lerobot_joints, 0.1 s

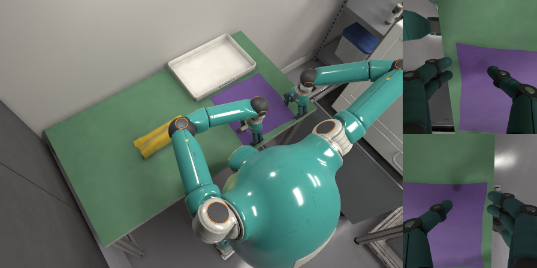R joints 54 110 -68 136 88 -61 -134, 265 -396 46, 0 0 -100, -100 5 0, 54, tips 0 -36 145, 12 35 147, -12 35 146. L joints 95 7 -78 96 -97 87 106, 271 -149 48, -1 0 -100, 100 -4 -1, 54, tips 0 36 146, 12 -35 147, -12 -35 147. Torso joints 480. Base. Camera -69 371 1201, 36 -27 -89, -57 -82 2
{"right_j1.pos": 54.1, "right_j2.pos": 110.4, "right_j3.pos": -68.2, "right_j4.pos": 135.6, "right_j5.pos": 88.1, "right_j6.pos": -61.0, "right_j7.pos": -134.4, "right_grip.pos": 43, "right_thumb_x.pos": 0.0, "right_thumb_y.pos": -36.0, "right_thumb_z.pos": 145.4, "right_index_x.pos": 11.5, "right_index_y.pos": 34.9, "right_index_z.pos": 146.7, "right_middle_x.pos": -11.5, "right_middle_y.pos": 34.8, "right_middle_z.pos": 146.4, "left_j1.pos": 94.7, "left_j2.pos": 6.7, "left_j3.pos": -77.5, "left_j4.pos": 96.1, "left_j5.pos": -97.0, "left_j6.pos": 86.8, "left_j7.pos": 105.5, "left_grip.pos": 43, "left_thumb_x.pos": 0.0, "left_thumb_y.pos": 36.1, "left_thumb_z.pos": 145.5, "left_index_x.pos": 11.5, "left_index_y.pos": -35.0, "left_index_z.pos": 146.8, "left_middle_x.pos": -11.5, "left_middle_y.pos": -35.0, "left_middle_z.pos": 146.5, "t1.pos": 480.2, "forward.pos": 0.0, "left.pos": 0.0, "turn_left.pos": 0.0}

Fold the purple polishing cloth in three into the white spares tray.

{"right_j1.pos": 53.0, "right_j2.pos": 107.9, "right_j3.pos": -68.7, "right_j4.pos": 135.2, "right_j5.pos": 86.1, "right_j6.pos": -61.0, "right_j7.pos": -132.6, "right_grip.pos": 43, "right_thumb_x.pos": 0.0, "right_thumb_y.pos": -35.6, "right_thumb_z.pos": 145.4, "right_index_x.pos": 11.5, "right_index_y.pos": 34.5, "right_index_z.pos": 146.3, "right_middle_x.pos": -11.5, "right_middle_y.pos": 35.3, "right_middle_z.pos": 146.2, "left_j1.pos": 93.1, "left_j2.pos": 6.7, "left_j3.pos": -78.7, "left_j4.pos": 95.2, "left_j5.pos": -97.7, "left_j6.pos": 85.6, "left_j7.pos": 104.3, "left_grip.pos": 43, "left_thumb_x.pos": 0.0, "left_thumb_y.pos": 36.2, "left_thumb_z.pos": 145.5, "left_index_x.pos": 11.5, "left_index_y.pos": -35.1, "left_index_z.pos": 146.1, "left_middle_x.pos": -11.5, "left_middle_y.pos": -35.1, "left_middle_z.pos": 145.9, "t1.pos": 480.1, "forward.pos": -0.1, "left.pos": 0.0, "turn_left.pos": 0.0}
